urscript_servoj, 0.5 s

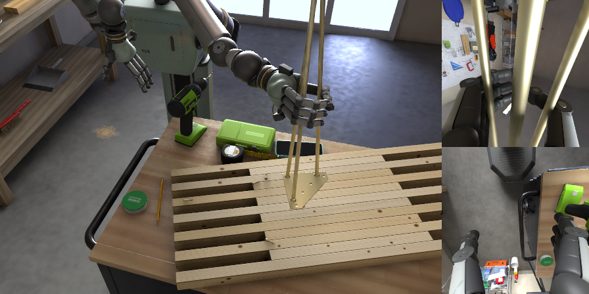R joints 148 10 -107 102 -70 54 94, 412 11 196, 0 0 -100, 0 100 0, 126, tips 0 -75 145, 23 74 147, 0 74 147, -23 74 147. L joints 143 -14 136 96 -22 -11 131, 646 632 382, 52 85 0, -85 52 0, 10, tips 0 16 137, 23 -16 142, 0 -11 142, -23 -7 141. Torso joints 645. Camera 1347 617 906, -70 -22 -69, -28 96 -1
servoj([2.5750, 0.1664, -1.8723, 1.7854, -1.2215, 0.9385, 1.6367]) # right
rq_move(0) # right
set_thumb([0.000, -0.075, 0.145]) # right
set_index([0.023, 0.074, 0.147]) # right
set_middle([0.000, 0.074, 0.147]) # right
set_ring([-0.023, 0.074, 0.147]) # right
servoj([2.4962, -0.2456, 2.3791, 1.6743, -0.3812, -0.1936, 2.2906]) # left
rq_move(235) # left
set_thumb([0.000, 0.016, 0.137]) # left
set_index([0.023, -0.016, 0.142]) # left
set_middle([0.000, -0.011, 0.142]) # left
set_ring([-0.023, -0.007, 0.141]) # left
set_torso([0.645])

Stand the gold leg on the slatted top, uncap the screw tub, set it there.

servoj([2.5735, 0.1693, -1.8713, 1.7895, -1.2201, 0.9351, 1.6393]) # right
servoj([2.6159, -0.1666, 2.2211, 1.8152, 0.1859, -0.5381, 1.9910]) # left
rq_move(255) # left
set_thumb([0.000, -0.004, 0.131]) # left
set_index([0.023, 0.002, 0.136]) # left
set_middle([0.000, 0.006, 0.135]) # left
set_ring([-0.023, 0.008, 0.136]) # left
set_torso([0.646])
